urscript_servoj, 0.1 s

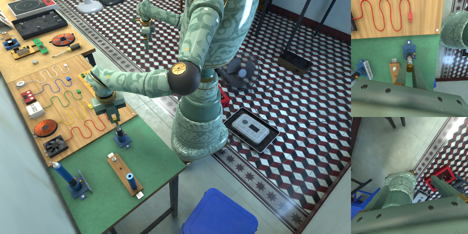R joints 4 -3 -3 108 51 -141 57, 355 -208 873, 0 0 -100, 0 -100 0, 110. L joints 28 74 -41 98 100 -92 -16, 374 475 955, 0 0 -100, -88 -47 0, 15. Torso joints 443. Base. Camera 88 982 1625, 5 -62 -78, -100 -8 0
servoj([0.0716, -0.0592, -0.0607, 1.8864, 0.8923, -2.4595, 0.9952]) # right
rq_move(0) # right
servoj([0.4812, 1.2925, -0.7221, 1.7051, 1.7522, -1.6020, -0.2790]) # left
rq_move(219) # left
set_torso([0.443])
set_base([0.000, 0.000, 0.0000])

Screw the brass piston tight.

servoj([0.4677, 1.2869, -0.7041, 1.7043, 1.7482, -1.6094, -0.7746]) # left
rq_move(255) # left
set_base([0.000, 0.000, -0.0002])
